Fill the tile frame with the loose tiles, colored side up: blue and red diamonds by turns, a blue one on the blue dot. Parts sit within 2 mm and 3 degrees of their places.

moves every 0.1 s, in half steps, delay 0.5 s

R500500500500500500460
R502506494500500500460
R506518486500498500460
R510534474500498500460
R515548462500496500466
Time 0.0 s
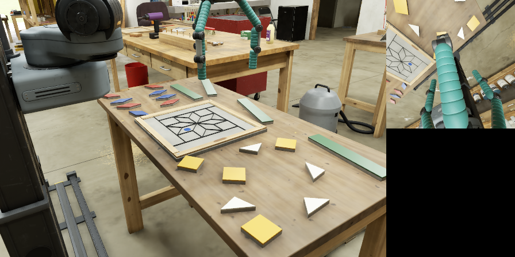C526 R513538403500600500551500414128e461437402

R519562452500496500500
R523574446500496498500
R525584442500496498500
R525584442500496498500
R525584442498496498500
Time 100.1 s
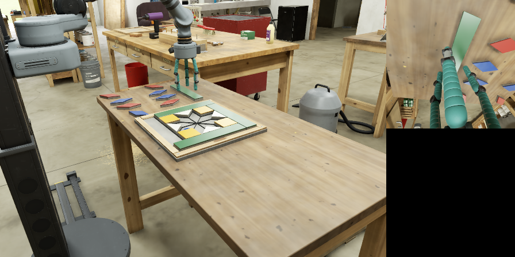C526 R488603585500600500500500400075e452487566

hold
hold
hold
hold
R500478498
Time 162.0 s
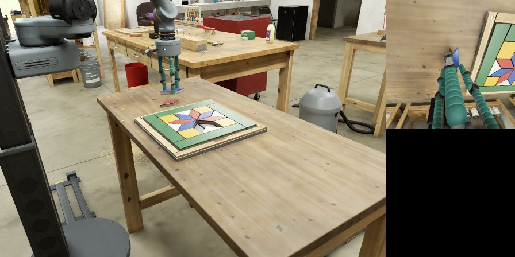C526 R475593549500600500596500474046e454468526

R551498403500534498500
R551500403500534498500
R551500403500534500500
R551502407498534500500
R547504413498534498500
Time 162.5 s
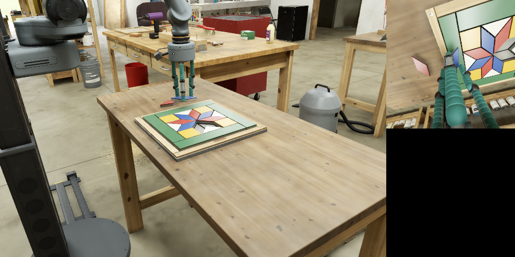C526 R489592523499600500583500444046e462469506

R539506423498532498500
R531506438498530498500
R523510458498522498500
R516510476500514498500
R508510488
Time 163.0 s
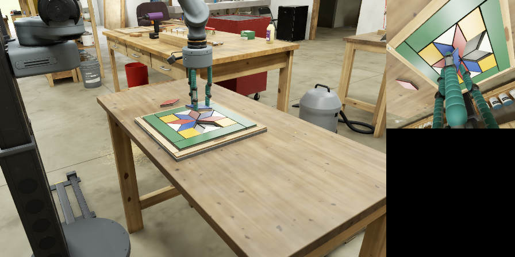C526 R503592497499600501561501421046e468472488

R502510496500502500500
R500510500
R500508502
hold
hold
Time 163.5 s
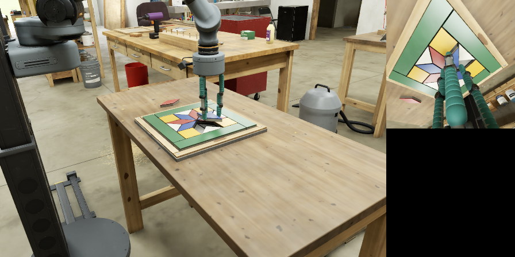C526 R511595483500600500541500409046e472477479

hold
R500502500
R500504500
R500506500
R500508502
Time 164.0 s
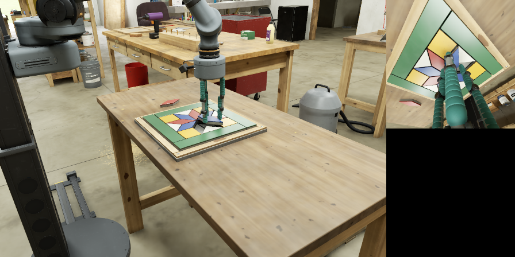C526 R511597482500600500540500408046e473478479

R500508502
R500508500
R500508500
R500508500
R500506500
R500504500
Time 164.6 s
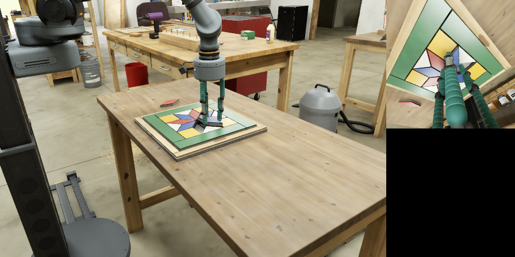C526 R511598482500600500540500408046e473479479

R500502500500500500510
R500500500500500500506
hold
hold
hold
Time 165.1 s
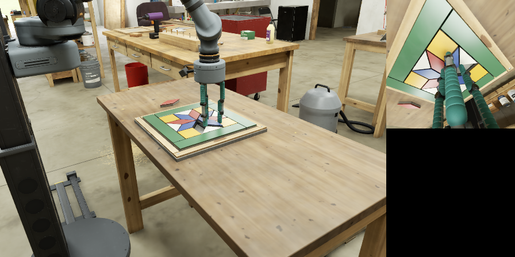C526 R511601482500600500540500408046e474481479

hold
R498488502
R494478508
R484474524500496500500e484476514
R475478542500494500507e478476524
R463484565500492500500e477478538
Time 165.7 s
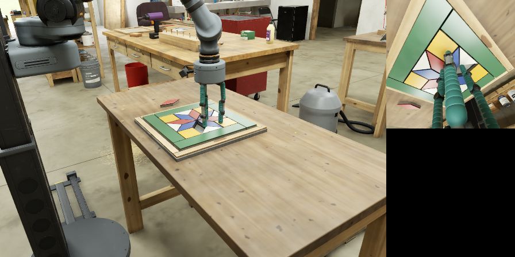C526 R511601482500600500540500408053e474481479

R451490583500488500500
R445494595500488500500
R444498599500488502500
R442500599500488502500
R441500597500488502500
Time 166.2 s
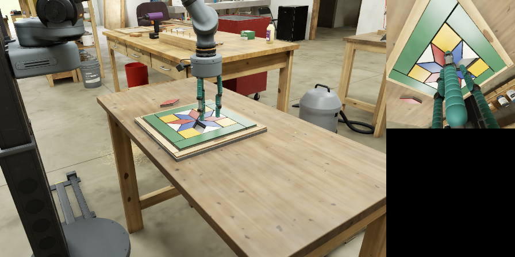C526 R508596487500600500542500409053e471476482

R442500599500488500500
R442500599500488500500
R443504595500488502500
R447508589502488502500
R453514577502488502500
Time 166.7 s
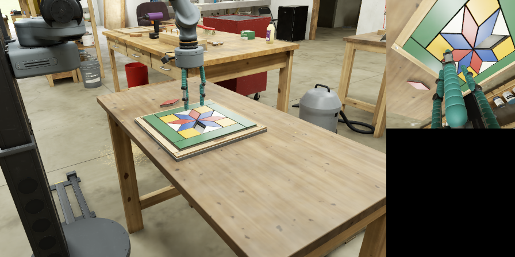C526 R494594511500600500552499415060e464470499

R463516561502490500500
R477518544502492500500e486516530
R484520528
R492516510500498502500
R498510504
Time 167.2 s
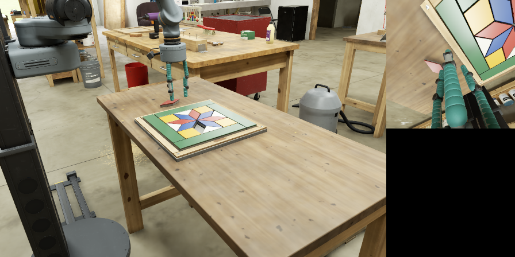C526 R478595537500600499561499421060e457469519

hold
hold
R500500498
hold
R500502500
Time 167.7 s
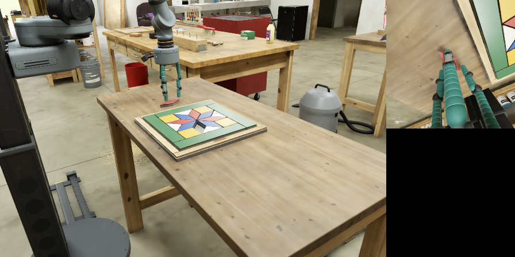C526 R471600547500600499566500425060e454473528

R500510500
R500520498
R500520498
R502516500500500498483
R500510500
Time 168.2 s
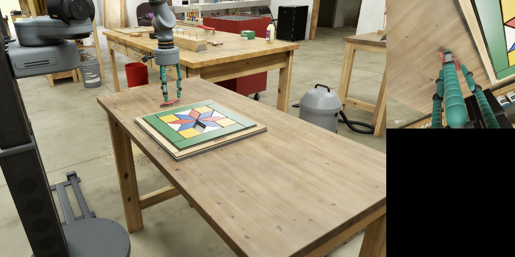C526 R471600547500600500566500425060e454474528

hold
R500500500
hold
hold
R500500500
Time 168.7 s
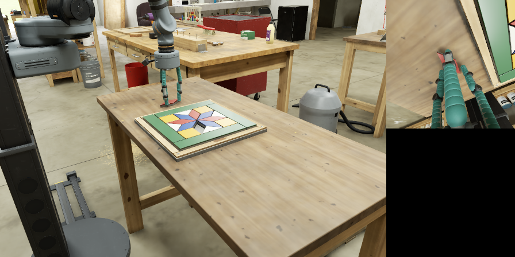C526 R472604547500600499566500425059e455477529

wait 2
R500478498
R502458492502498500500
R510452476502490502500
R515458458500480502500
R525468438498474500500
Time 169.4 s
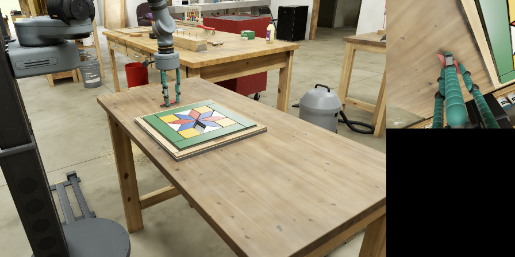C526 R471605547500600499566499425047e455477529

R533480423498470500500
R537488413500466500500
R539494409500466500500
R539498407498466500500
R539500407498466500500
